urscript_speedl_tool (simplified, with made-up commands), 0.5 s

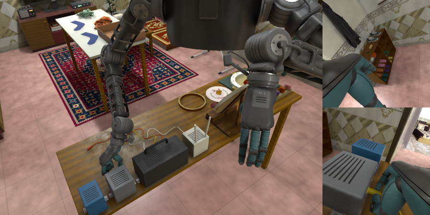R -253 858 589, 17 94 -29, -85 -1 -52, 2, tips 17 34 107, 18 57 109, 7 45 63, -10 43 55. L 179 427 376, 0 100 0, 26 0 96, 96, tips 15 12 123, 21 -106 124, 4 -106 125, -13 -107 122. Base. Camera 891, -4 64 77, 100 6 0

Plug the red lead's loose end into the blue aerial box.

right: speedl(in_tool([-0.028, 0.004, -0.054, -0.05, 0.00, 0.15]), a=5)
right: rq_move(213)
right: set_thumb([-0.001, -0.015, 0.000])
right: set_index([-0.002, 0.023, -0.002])
right: set_middle([-0.001, -0.002, 0.018])
right: set_ring([0.000, -0.003, 0.016])
left: speedl(in_tool([0.000, 0.000, 0.000, 0.00, 0.00, 0.00]), a=5)
left: rq_move(0)
left: set_thumb([0.000, 0.000, 0.000])
left: set_index([0.000, 0.000, 0.000])
left: set_middle([0.000, 0.000, 0.000])
left: set_ring([0.000, 0.000, 0.000])
set_base([0.000, 0.000, 0.000])
